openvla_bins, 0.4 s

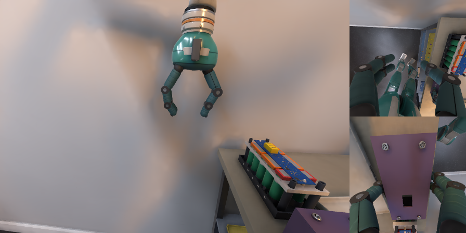R 208 187 90, 1 94 34, -99 -3 10, 74, tips 0 -48 146, 12 43 146, -12 43 147. L 34 -17 274, -5 93 36, 99 9 -7, 55, tips 0 36 146, 12 -35 146, -12 -35 146. Base. Head 33 20. Camera 267, 0 -94 -34

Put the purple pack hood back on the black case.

127 80 111 128 128 128 120 128 128 128 128 128 128 128 128 128 128 128 128 128 128 128 112 128 128 128 128 128 128 128 128 128 128 128 128 128 128
